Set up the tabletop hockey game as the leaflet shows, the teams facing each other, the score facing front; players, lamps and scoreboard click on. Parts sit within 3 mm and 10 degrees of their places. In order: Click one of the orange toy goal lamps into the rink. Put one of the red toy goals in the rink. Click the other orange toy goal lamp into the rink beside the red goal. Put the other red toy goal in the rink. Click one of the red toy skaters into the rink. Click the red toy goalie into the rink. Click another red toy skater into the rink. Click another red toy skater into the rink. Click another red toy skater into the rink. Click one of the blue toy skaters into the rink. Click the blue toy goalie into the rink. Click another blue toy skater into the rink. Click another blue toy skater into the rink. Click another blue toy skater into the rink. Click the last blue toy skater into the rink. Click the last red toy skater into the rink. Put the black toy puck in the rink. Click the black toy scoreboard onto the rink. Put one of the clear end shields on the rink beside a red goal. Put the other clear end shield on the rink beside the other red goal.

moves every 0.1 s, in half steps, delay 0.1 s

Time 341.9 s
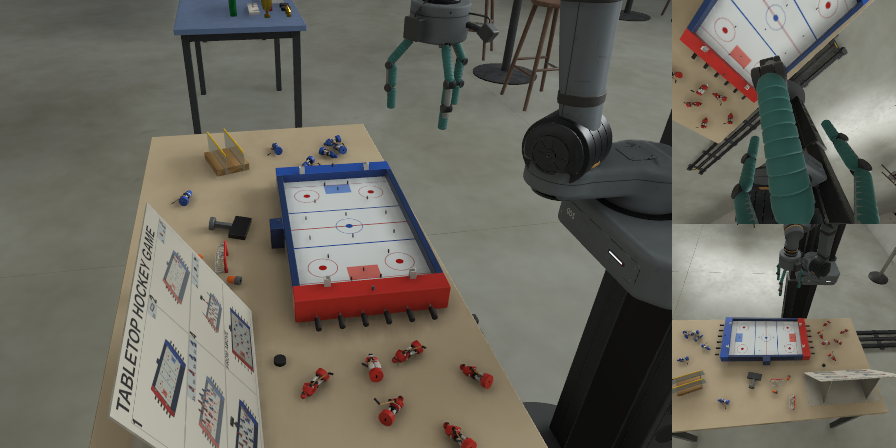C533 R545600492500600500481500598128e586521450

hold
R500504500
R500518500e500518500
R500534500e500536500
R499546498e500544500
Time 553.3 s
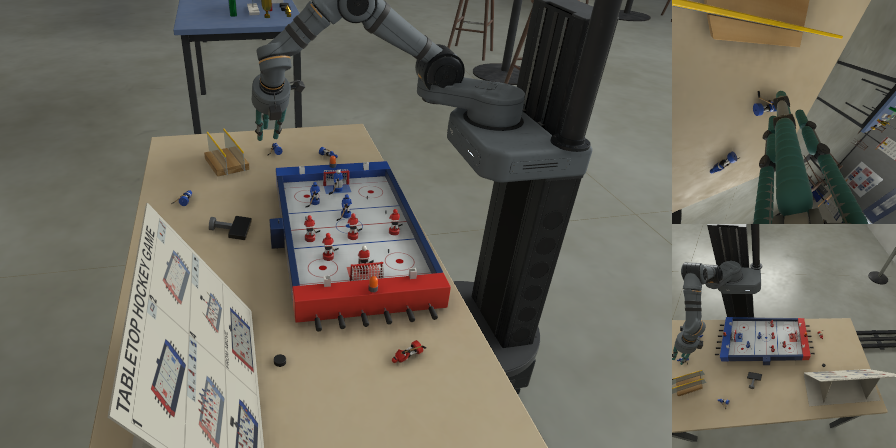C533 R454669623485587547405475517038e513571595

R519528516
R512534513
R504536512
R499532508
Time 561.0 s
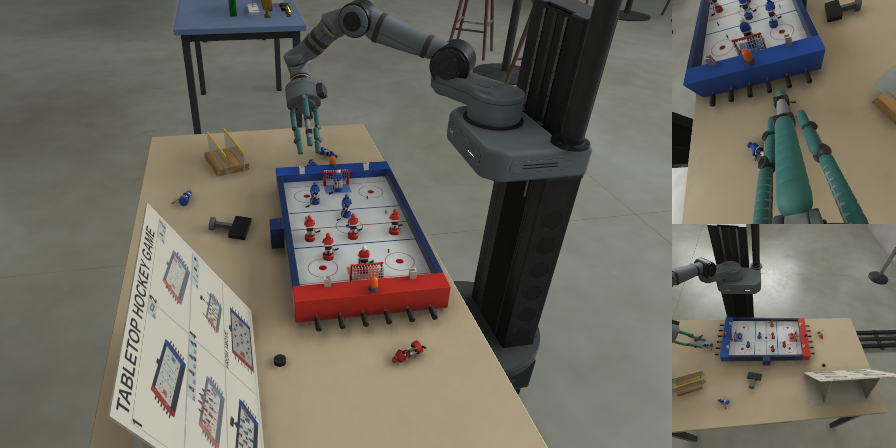C533 R485671605514556418419459458042e518593645

hold
hold
R501514492
R505528484500498500500
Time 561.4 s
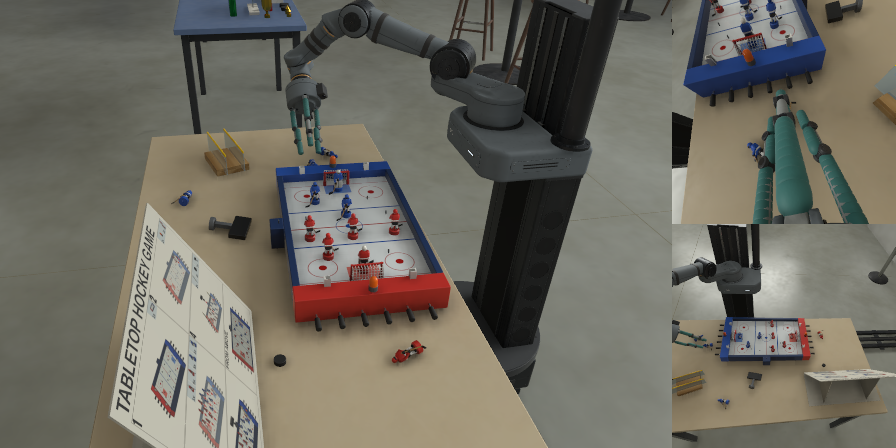C533 R485671604513556418419458459042e518594645

R506534481
R505532484
R503522488
R502512493501500502482
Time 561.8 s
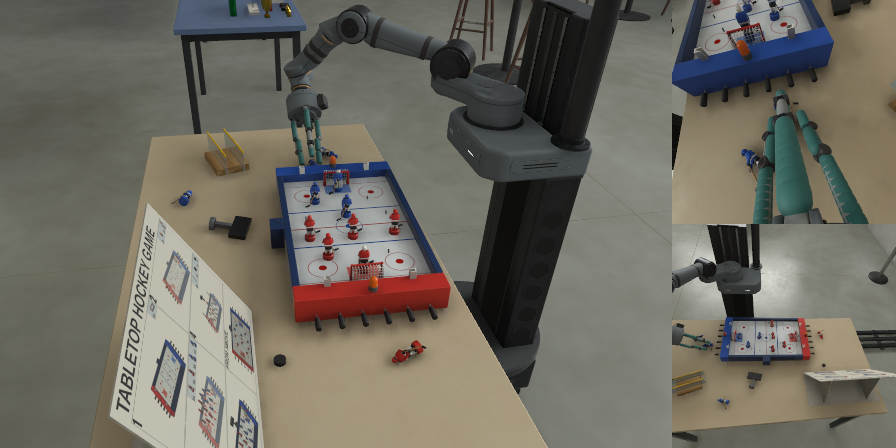C533 R486678600514556418419459458042e516597644

R499506496
R500502497
hold
hold
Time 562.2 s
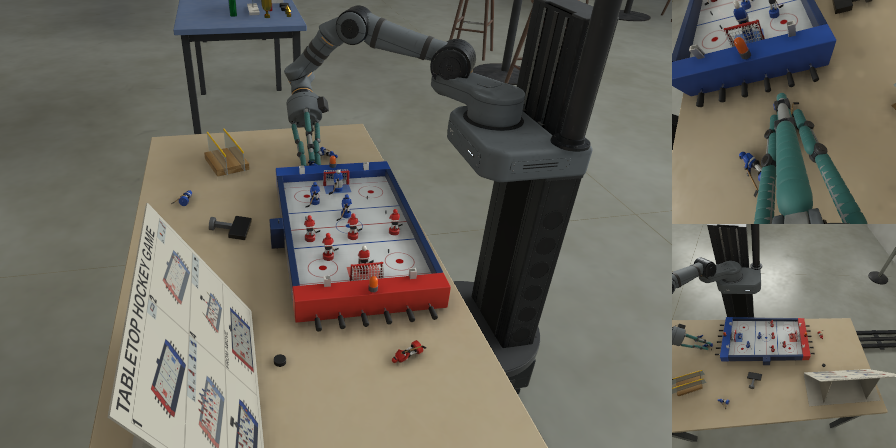C533 R486679599514556418420458458030e516598643

hold
hold
R500502500500500500490
R500498500
R500484500
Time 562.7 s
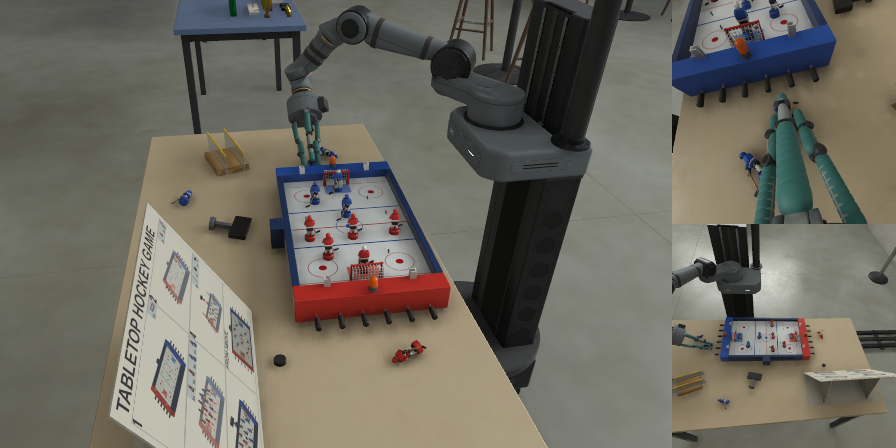C533 R487679599514556418420458458030e516597643

R500470500
R500468500
R500474500
R500486500499500498500
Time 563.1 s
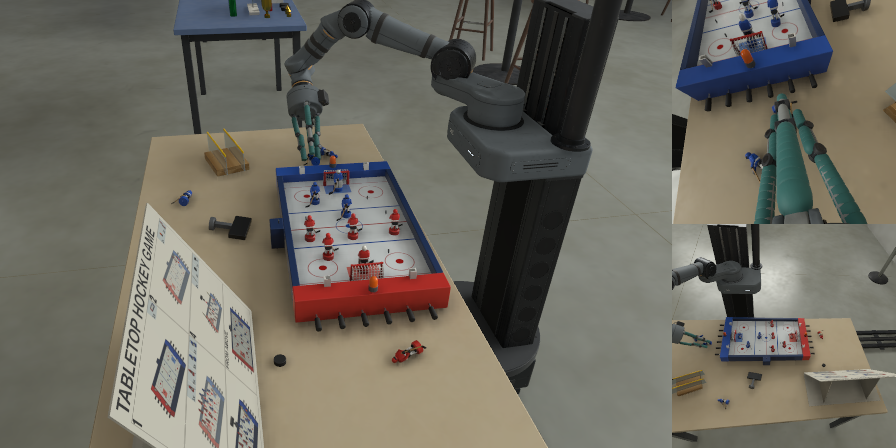C533 R487674599514557419420458457029e517593643

hold
hold
R500468493501500504500
R501438484504502512500
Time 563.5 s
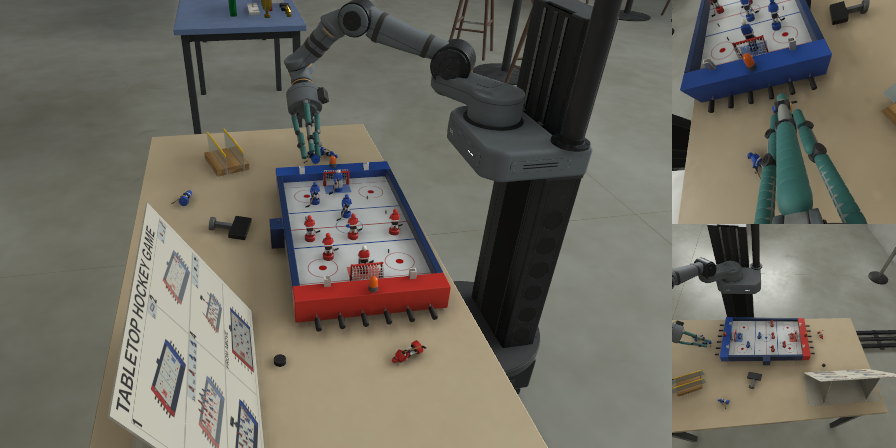C533 R487672599514556418419458458029e517592643

R502430479507504520500
R501438474508504527500e558424481
R500448470508504531500
R501452464510504533500
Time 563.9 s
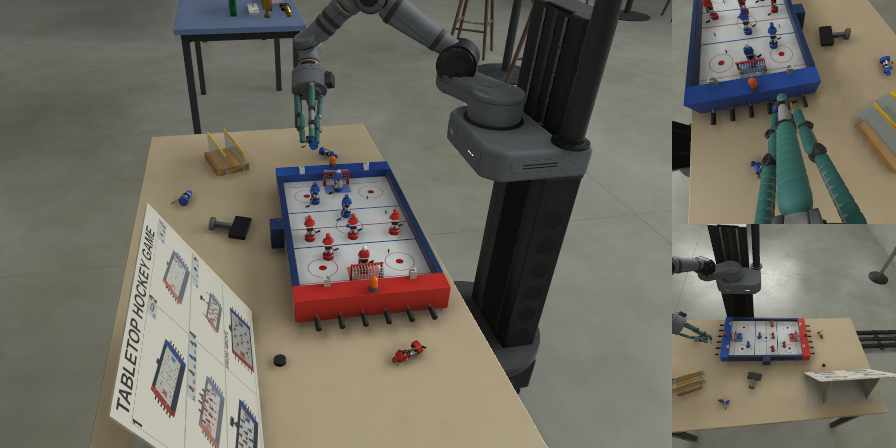C533 R486658594501563422426448457029e527576638

R501458459511504534500
R501462454513504533500
R502466453514504532500
R503470450517502532500
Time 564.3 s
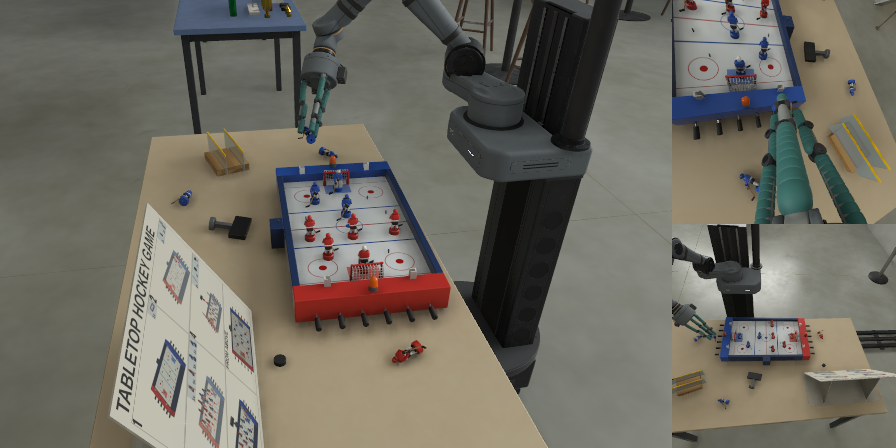C533 R486649585482568429440435453029e542561631

R503474448517502532500
R502476446518504531500
R502480446518504531500
R503482445520502530500
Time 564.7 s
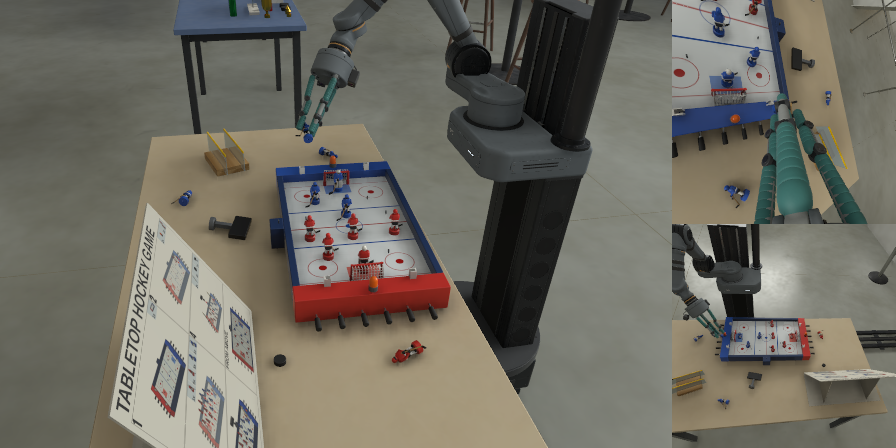C533 R486643573463571440455430445029e555552621

R503486445522504529500
R502490443522504529500
R505492444523502528500
R507494442525500524500
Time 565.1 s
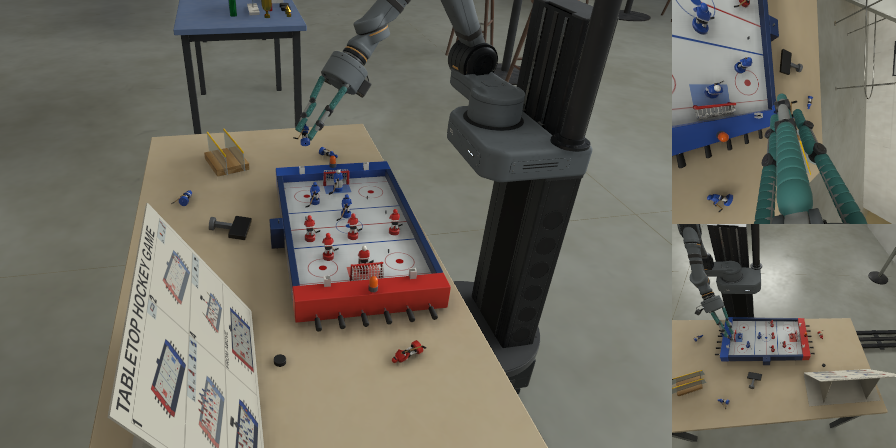C533 R486641561447571454468432433029e566550613

R507498440527498520500
R504502439530496517500
R503502440534496515500e491508444
R503504440534494512500
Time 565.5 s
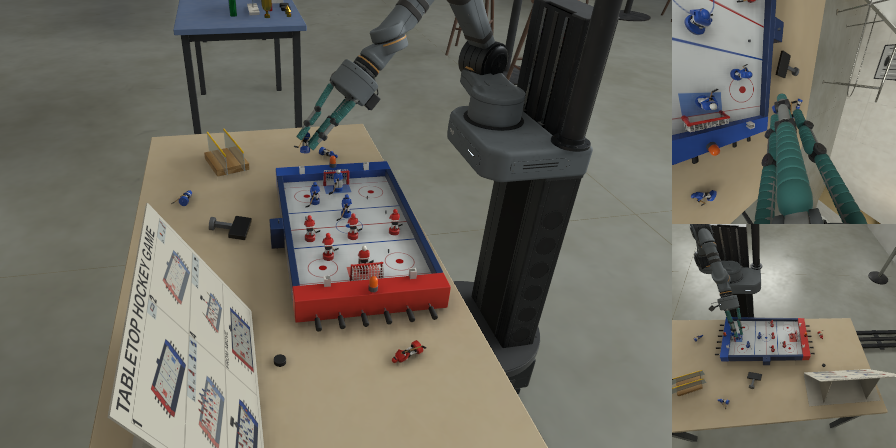C533 R487641548438572469478446419029e571554602

R502510443534494509500
R505514444536494508500
R507516442536494508500
R505520444535494506500
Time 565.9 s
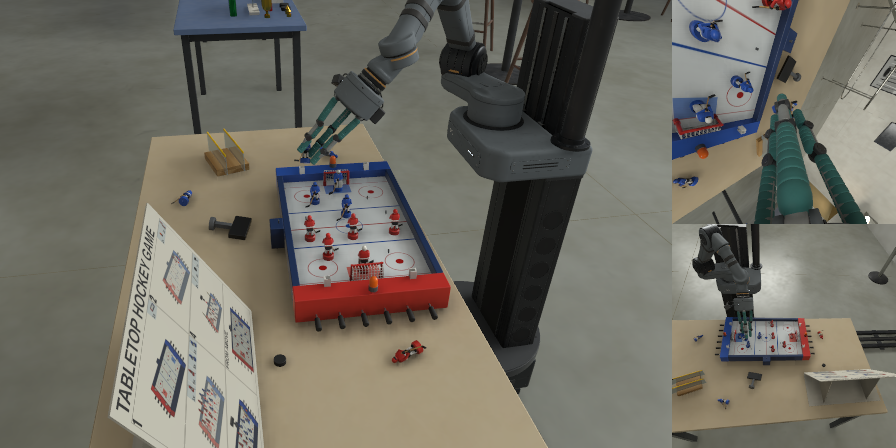C533 R488643535435575485485469406029e565555589

R503526448535494503500
R504528449537494502500
R505534454537494502500
R506540458535494503500
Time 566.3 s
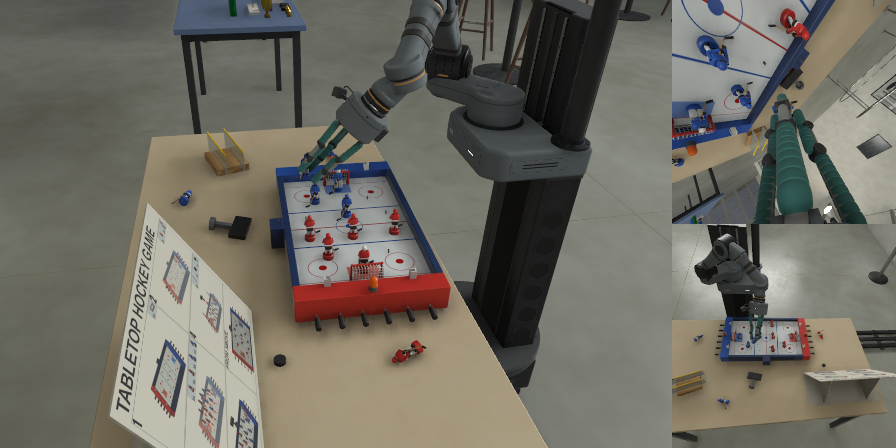C533 R488649524435576503490495401029e558561570

R505550464530494503500
R503558470523494500500
R502558479514496499500
R500552487506498501500e495540466
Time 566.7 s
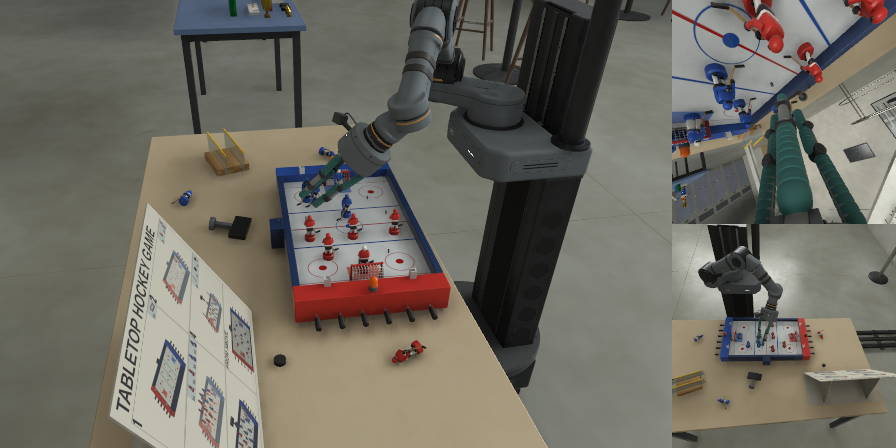C533 R489661517435574516494517402029e553571552

R501536494e499530486
R502518499e502518499
R500506500e500502503
Re498498497
